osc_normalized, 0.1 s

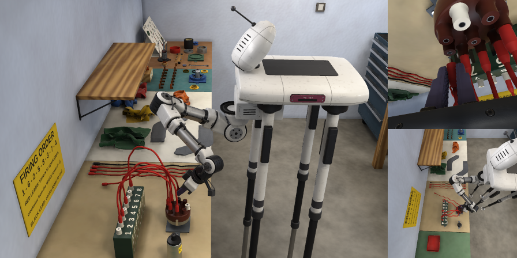R 468 294 150, 60 -21 -77, 33 94 0, 12. Base. Camera 344 1630 1202, 4 -87 -49, -100 -5 0

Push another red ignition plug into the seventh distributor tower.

[0.000, 0.000, 0.000, 0.000, 0.000, 0.000, 0.99, 0.000, 0.000, 0.000]
